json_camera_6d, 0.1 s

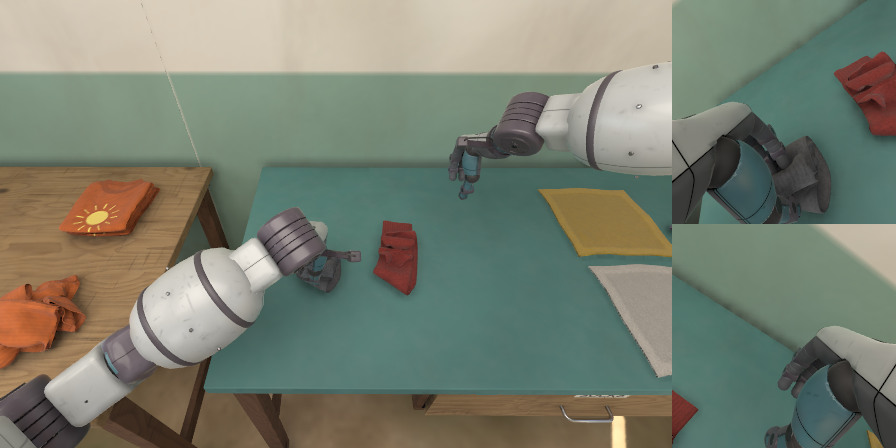R 307 -101 814, 0 70 72, 1 -72 70, 49, tips 21 23 153, 30 93 155, 5 93 154. L -45 99 750, 0 70 72, -1 72 -70, 37, tips 21 -29 153, 30 -88 154, 6 -85 154. Base. Head 0 46. Camera 1459, 0 -70 -72
{"right": {"position": [0.307, -0.101, 0.814], "rotation": [-1.000, -0.011, 0.005, 0.011, -0.718, 0.696], "gripper": 0.049, "thumb": [0.021, 0.023, 0.153], "index": [0.030, 0.093, 0.155], "middle": [0.005, 0.093, 0.154]}, "left": {"position": [-0.045, 0.099, 0.750], "rotation": [1.000, 0.001, -0.007, -0.006, 0.715, -0.699], "gripper": 0.037, "thumb": [0.021, -0.029, 0.153], "index": [0.030, -0.088, 0.154], "middle": [0.006, -0.085, 0.154]}, "base": [0.000, 0.000, 0.000], "head": [0.001, 0.798]}

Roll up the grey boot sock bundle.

{"right": {"position": [0.307, -0.101, 0.814], "rotation": [-1.000, -0.009, 0.005, 0.010, -0.719, 0.695], "gripper": 0.050, "thumb": [0.022, 0.023, 0.153], "index": [0.030, 0.093, 0.155], "middle": [0.006, 0.093, 0.154]}, "left": {"position": [-0.045, 0.102, 0.748], "rotation": [1.000, 0.001, -0.007, -0.006, 0.715, -0.699], "gripper": 0.039, "thumb": [0.021, -0.029, 0.153], "index": [0.030, -0.093, 0.153], "middle": [0.006, -0.086, 0.155]}, "base": [0.000, 0.000, 0.000], "head": [0.001, 0.797]}
